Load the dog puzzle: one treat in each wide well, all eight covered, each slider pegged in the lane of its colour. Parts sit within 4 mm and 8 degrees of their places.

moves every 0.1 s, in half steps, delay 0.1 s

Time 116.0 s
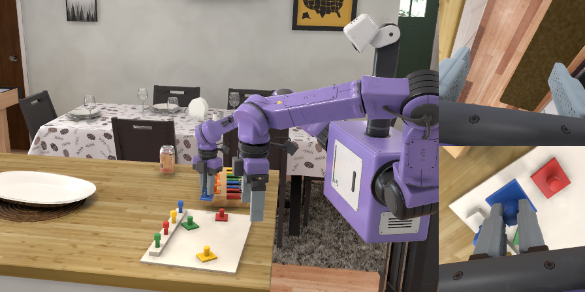C518 R492672651500600500582500443019e561600695 L520623503500600500513500401094e598552477

R550472560500544498500
R554484563500546498500
R555492565500548498500
R555496567500550500500
R555500567500550500500
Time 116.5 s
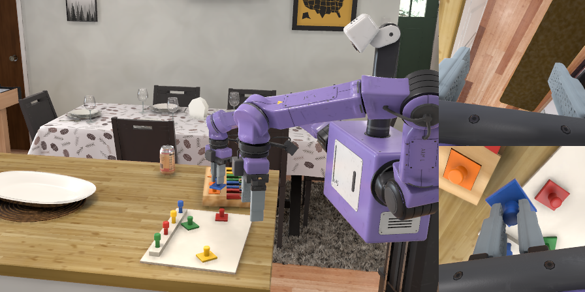C518 R503667664500600500559500420019e578613703 L520623503500600500513500401094e598552477

R555500567502552500500
R554502569502552498500
R554502569502554498500
R556502569500554498500
R556502569500554498500
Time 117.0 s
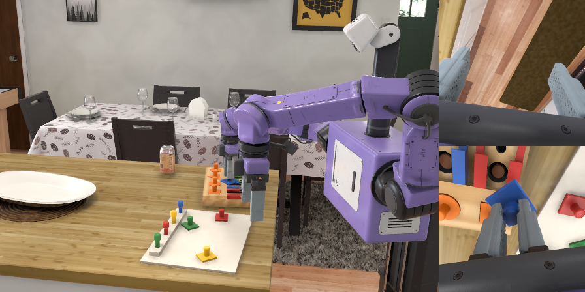C518 R513667677499600500528500404019e592630704 L520623503500600500513500401094e598552477

R556502569500552498500
R556504569500552498500
R557506567500550498500
R557512567502550498500
R555518565502548498500
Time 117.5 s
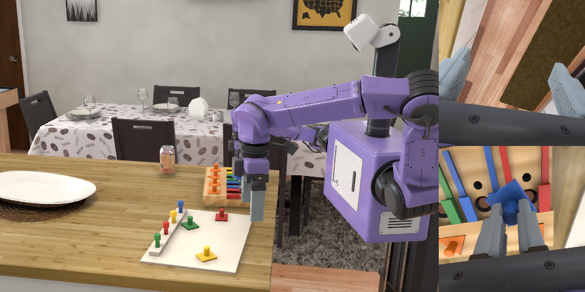C518 R524668690500600499495499400019e604637701 L520623503500600500513500401094e598552477

R550528560502546498500
R543536553500542498500
R533542541500540500500
R523544529500536500500e526530482
R513540517500530500500
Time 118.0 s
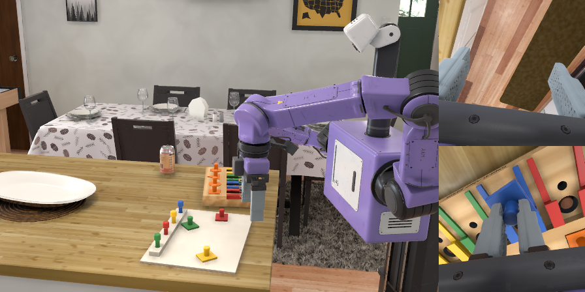C518 R532674699500600500469500405019e612641699 L520623504500600500513500401094e598552477

R507530507500522500500
R502518502
hold
R500504500
hold
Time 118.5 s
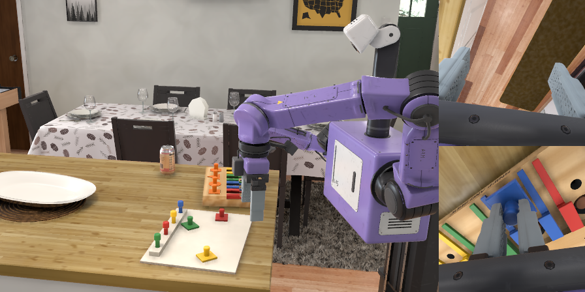C518 R533679701500600500458500409019e614645697 L520623503500600500513500401094e598552477

hold
hold
R500510500
R496520501
R489524502
R477522502
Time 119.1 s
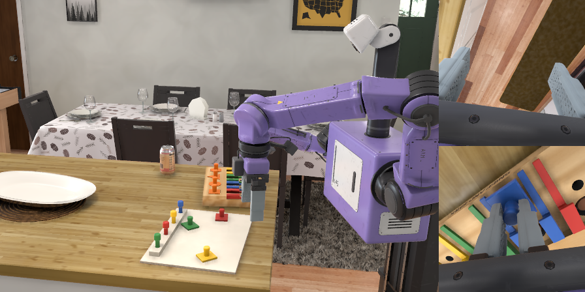C518 R533681701500600500458500409019e614645696 L520623503500600500513500401094e598552477

R461514501
R445508500e453492514
R433504500e440484517
R429500501e436478519
R435500502e444476516
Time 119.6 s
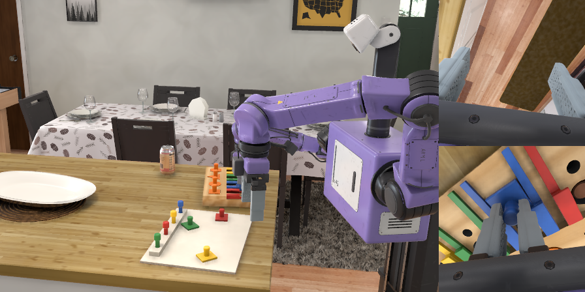C518 R524683701501600500458500409019e607644698 L520623503500600500513500401094e598552477

R449498501
R467498500
hold
hold
hold
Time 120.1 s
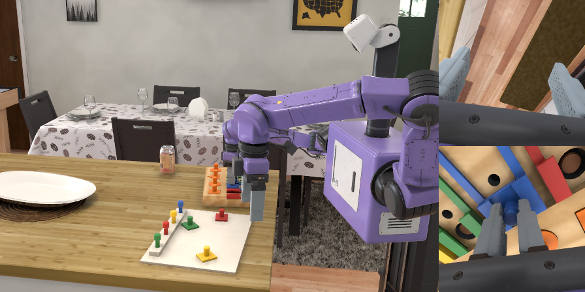C518 R516683701500600500458500409019e599640701 L520623504500600500513500401094e598552477

hold
hold
R498500500500500500528
hold
hold
R500500500
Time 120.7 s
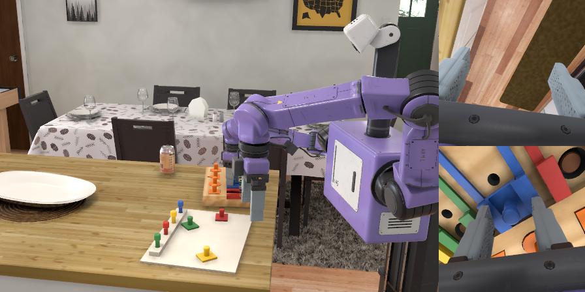C518 R516683701500600500458500409047e599640701 L520623503500600500513500401094e598552477

R502492500
R502476500
R501460496
R498448489
R492448464
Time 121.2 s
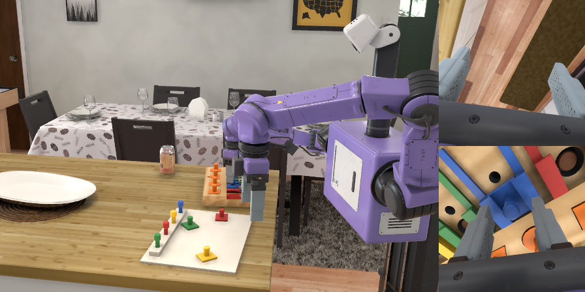C518 R516678701500600500458500409047e598638702 L520623504500600500513500401094e598552477

R487458428500498500500e478472508
R481470393
R478482368500496500500
R476490355500496500500
R475496351500494500500
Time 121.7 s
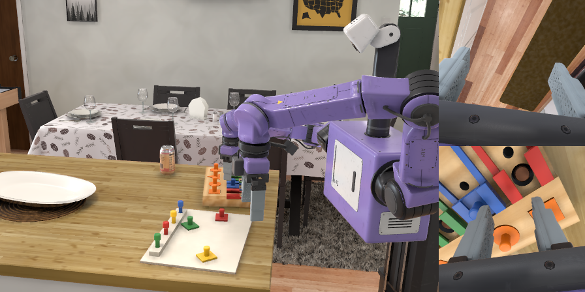C518 R512672682500600501459501409047e592630704 L520623504500600500513500401094e598552477

R473500349
R473504347498494500500
R475514351
R477526358498494500500
R481538381
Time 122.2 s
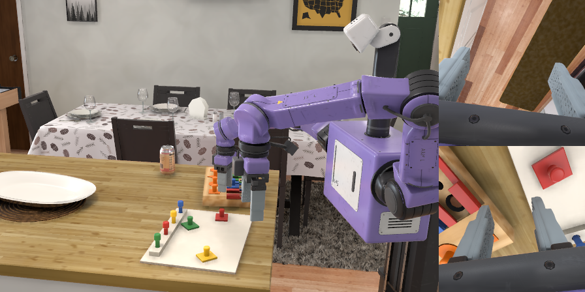C518 R507673656501600501462501408047e578614703 L520623504500600500513500401094e598552477

R487544414498496502500
R491540450498496502500
R496528477
R498514491
hold
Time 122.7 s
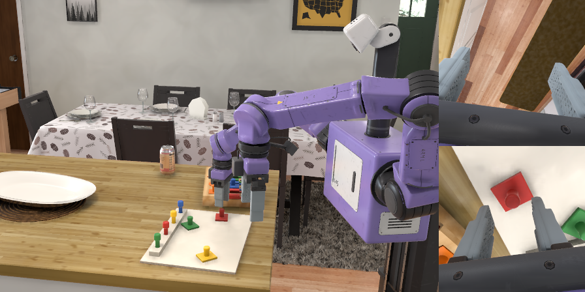C518 R505680642500600501464501407047e565602697 L520623503500600500513500401094e598552477

hold
hold
hold
R500518500500500500494
R500536502500500500493
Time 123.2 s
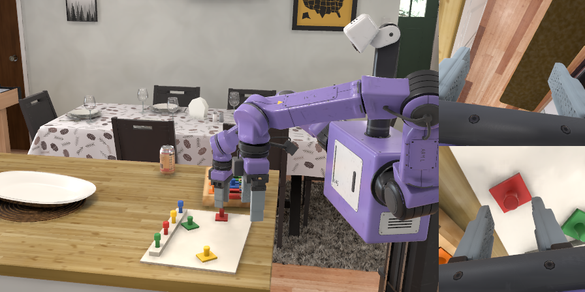C518 R505681642500600500464500407040e564602697 L520623503500600500513500401094e598552477

R500550502
R500550500
R500536500
hold
hold
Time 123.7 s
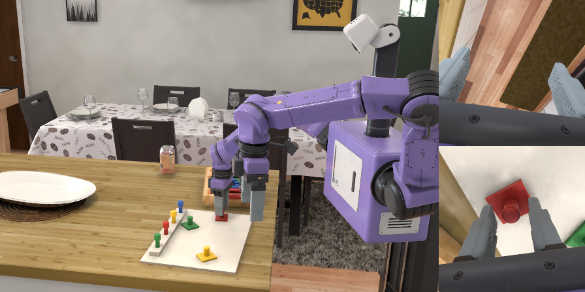C518 R505689642500600500464500407040e562603695 L520623503500600500513500401094e598552477

R502502500500500500461
hold
R500502500
hold
hold
hold
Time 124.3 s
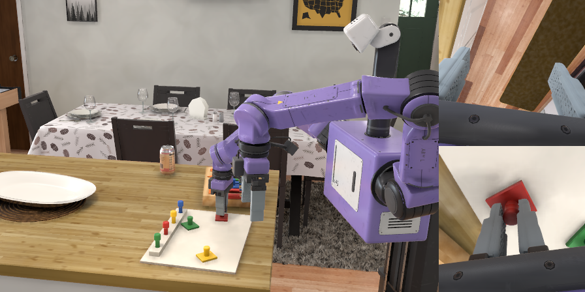C518 R505689642500600500464500407018e562603695 L520623503500600500513500401094e598552477

R500498500
R500494500
R500488500
R500482500
R500478500
R502472502
R503468505
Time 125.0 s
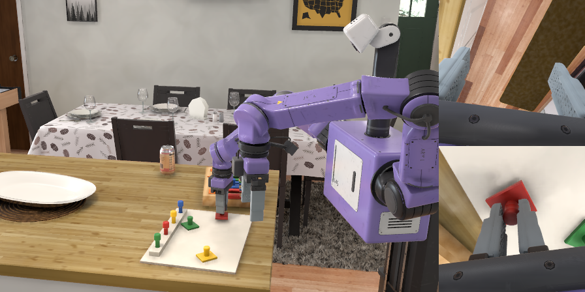C518 R505686642500600500464500407018e563603696 L520623503500600500513500401094e598552477

R506464509
R512462514500492500500
R516462521500482500500
R521466528500474500500
R524472535500466500500
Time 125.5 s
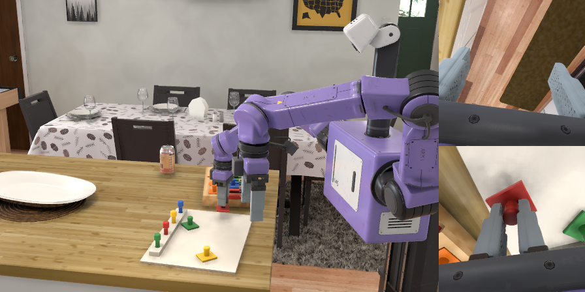C518 R506680644500600500467500405018e567604698 L520623503500600500513500401094e598552477

R528478538500462500500
R529482540500458500500
R531486540502456498500
R531490542502454498500
R531492542502452498500
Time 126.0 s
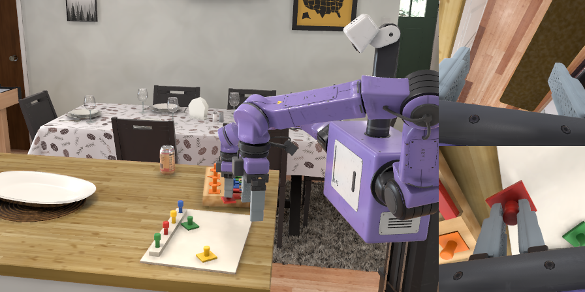C518 R512675651500600500492500400018e578614703 L520623504500600500513500401094e598552477

R531494542500450500500
R531496544500448500500
R531498544500448500500
R531500544502448500500
R531500542502448498500
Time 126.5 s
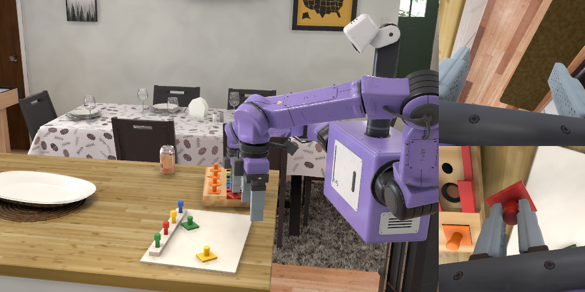C518 R518674661500600499529500404018e591630704 L520623504500600500513500401094e598552477

R533502543502446498500
R533502543502446498500
R532502545500446500500
R531502544500448500500
R531504542500450500500
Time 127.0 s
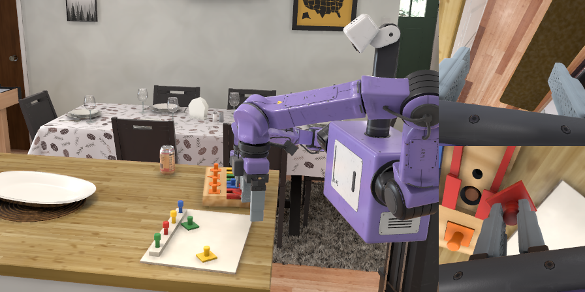C518 R524674668500600500558500419018e598638702 L520623503500600500513500401094e598552477

R531506542502452498500
R530506538502452498500
R526508535500454498500
R522508533500456500500
R519510528500458500500e527520487
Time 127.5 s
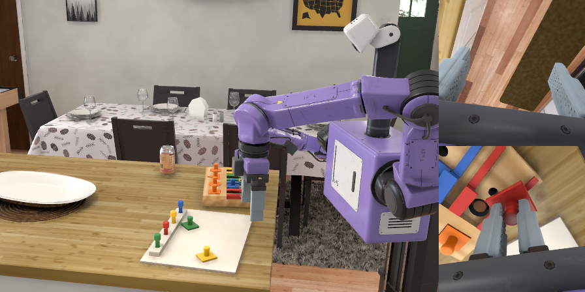C518 R529675676500600500582500442018e606645698 L520623503500600500513500401094e598552477

R516512523500462500500e523516488
R513512517502466500500e520510491
R508512512502476500500e515502497
R505510505e510496500
R502506502500494500500
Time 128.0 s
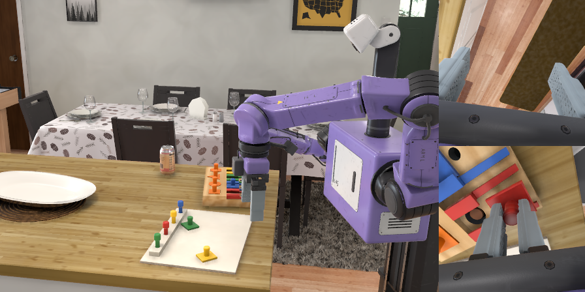C518 R532678680500600500593500464018e611648696 L520623504500600500513500401094e598552477

hold
hold
hold
hold
R500512498
R498522498
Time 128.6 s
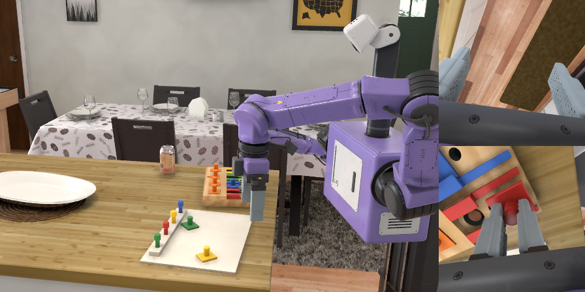C518 R533678681500600500594500467018e612647696 L520623503500600500513500401094e598552477

R492528499
R482526501
R463516501
R447508502
R433502500e436482519
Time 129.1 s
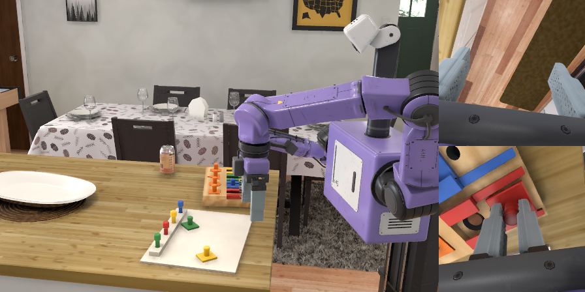C518 R530683681500600500594500467018e610649696 L520623503500600500513500401094e598552477

R427502501e432478518
R433500500e438472517
R447500502e453472514
R465500500e472480509
Re485488505
